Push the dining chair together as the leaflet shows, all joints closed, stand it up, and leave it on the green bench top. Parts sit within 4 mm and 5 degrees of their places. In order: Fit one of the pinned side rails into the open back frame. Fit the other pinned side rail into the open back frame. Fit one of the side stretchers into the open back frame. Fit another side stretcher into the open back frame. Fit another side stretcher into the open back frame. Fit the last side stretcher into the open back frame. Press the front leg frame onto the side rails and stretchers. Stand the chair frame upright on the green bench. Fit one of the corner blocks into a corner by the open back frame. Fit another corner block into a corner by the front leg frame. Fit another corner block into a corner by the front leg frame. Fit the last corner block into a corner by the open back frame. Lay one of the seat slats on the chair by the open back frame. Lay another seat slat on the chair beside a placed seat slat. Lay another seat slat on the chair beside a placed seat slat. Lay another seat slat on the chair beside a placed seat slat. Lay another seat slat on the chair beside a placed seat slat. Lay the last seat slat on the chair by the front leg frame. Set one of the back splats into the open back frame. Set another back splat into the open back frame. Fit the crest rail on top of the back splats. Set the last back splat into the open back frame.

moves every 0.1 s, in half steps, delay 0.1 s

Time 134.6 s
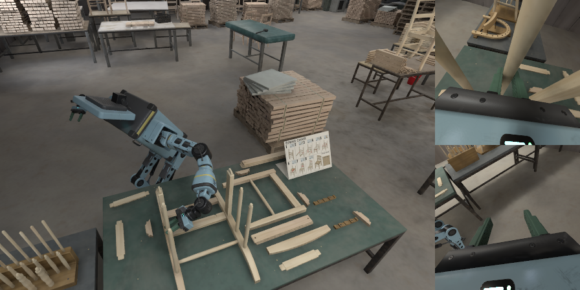C537 R200773692487550414401501516068e274756702 L443759421418548469464500593020e483712512

hold
hold
hold
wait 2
L498502501
L498506501
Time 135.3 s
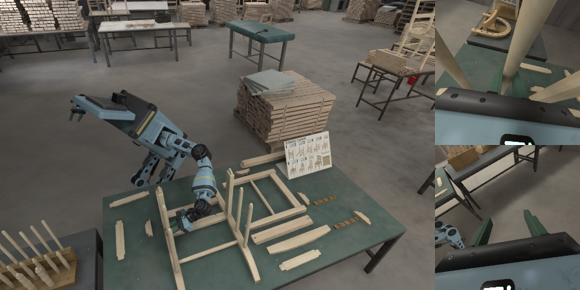C537 R200773692487550414401501516068e274756702 L443760421418548469464500593020e482712512

L498510501
L498510501
L498510501
L500510500
L500508500
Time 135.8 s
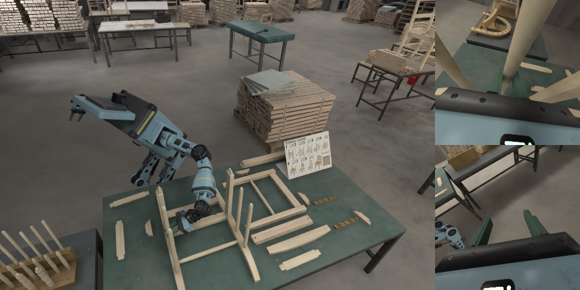C537 R200773692487550414401501516068e274756702 L443763421418548468464500593020e482713511

L500506500
L500506500
L500508500
L500508500
L500510500
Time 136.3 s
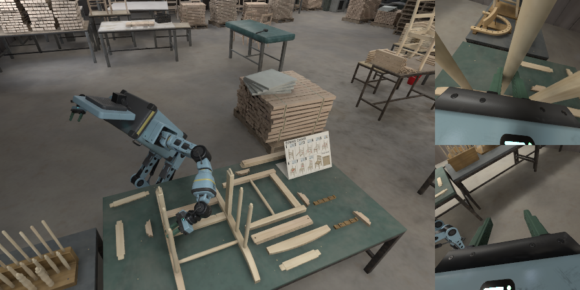C537 R200773692487550414401501516068e274756702 L443765421418548469464500593020e482713511

L500510500
L500510500
L500510500
L500510500
L500508500
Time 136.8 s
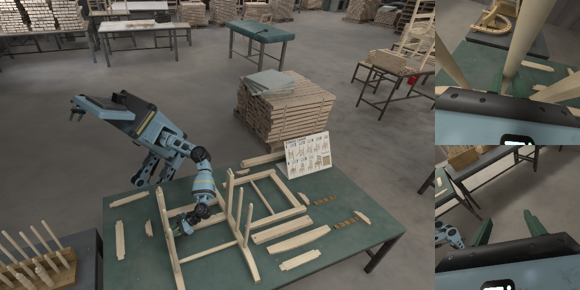C537 R200773692487550414401501516068e274756702 L443767421418548468464500593020e481714510

hold
hold
L500502500500500500500
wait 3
L500500500
hold
hold
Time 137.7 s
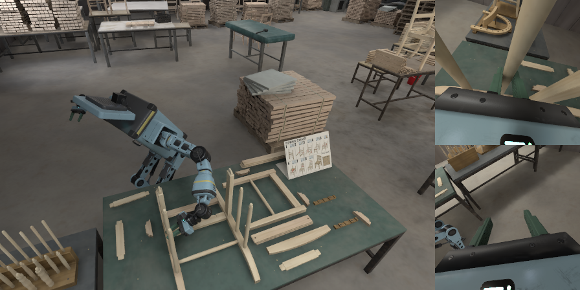C537 R200773692487550414401501516068e274756702 L443767421418548468464500593020e481714510

hold
L500500500500500500518
hold
hold
hold
hold
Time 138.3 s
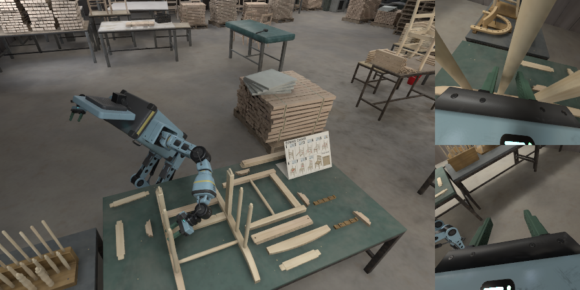C537 R200773692487550414401501516068e274756702 L443767421418548468464500593038e481714510

hold
L503500501
L508500503
L519496507
L536484514499500498500
L549476519
L553482519497504493500
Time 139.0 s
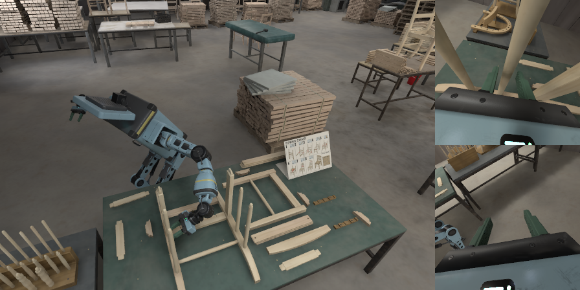C537 R200773692487550414401501516068e274756702 L448765423418548468464501593038e483712513

L549498514494510487500
L537522509490516478500
L529540504487518473500
L527546500486520471500
L528546498484520472500
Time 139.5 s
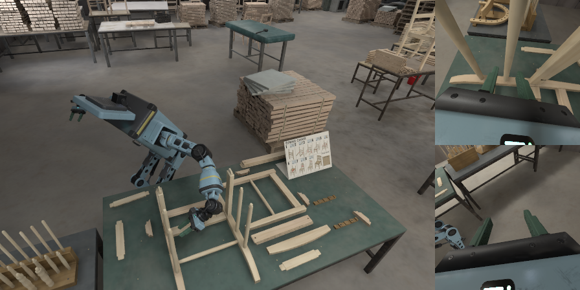C537 R200773692487550414401501516068e274756702 L459769426424559473477514596038e482713511

L526546499484520470500
L527546500485520469500
L527546500485520469500
L526536499485518474500
L523496502490512480500
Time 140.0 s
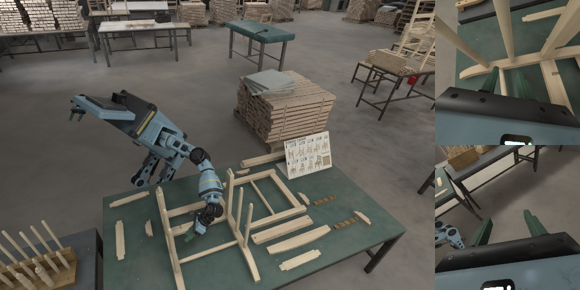C537 R200773692487550414401501516068e274756702 L466782426438574476501531595038e480716508

L518452509494508487500
L511414515
L504398518
L501392521
L497392526
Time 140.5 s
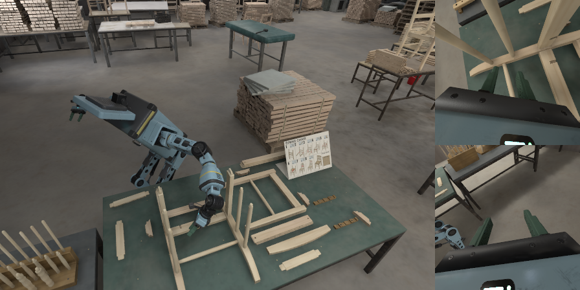C537 R200773692487550414401501516068e274756702 L470764429442578476509535593038e484704516

L491392528e512456539
L486394531
L482396535
L475402541
L466410545506504504500
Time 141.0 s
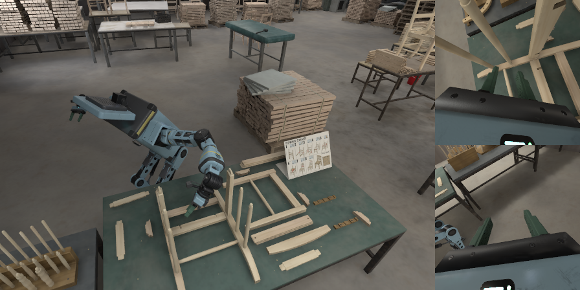C537 R200773692487550414401501516068e274756702 L467736437443578476509535593038e486691528

L461418548512510507500
L457432549520516510500
L455444550525522510500
L452452552528524509500
L446458555529526506500
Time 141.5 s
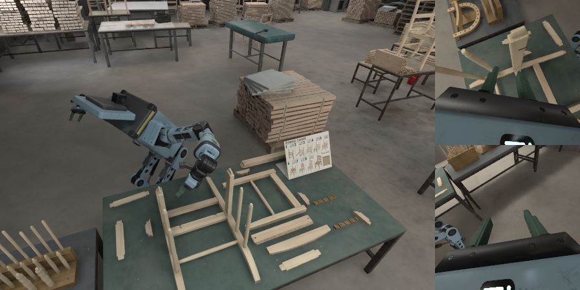C537 R200773692487550414401501516068e274756702 L456716451436577497519520596038e483685528

L441462557526528503500
L437470559523530498500e481474489
L430478562520532490500
L424488563515532486500
L420500560509532482500
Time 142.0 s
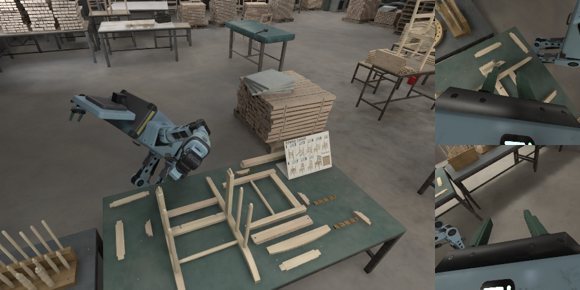C537 R200773692487550414401501516068e274756702 L438708467443576530545498589038e478678526

L416512556501530479500e474466501
L413524550493526477500e471460505
L411532545486522476500e471460505
L413542535478516477500e471464505
L415550527473512480500e469464504
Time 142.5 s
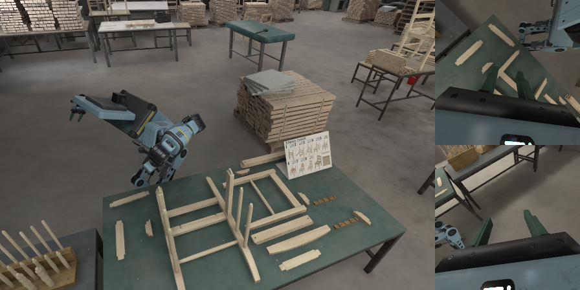C537 R200773692487550414401501516068e274756702 L416714481469587538564490576038e471668527

L418556519469508482500e478480495
L421560511464504486500e481488489
L426562502463500491500e485496483
L430560498462496496500e482496480
L434560492462494500500e482500476
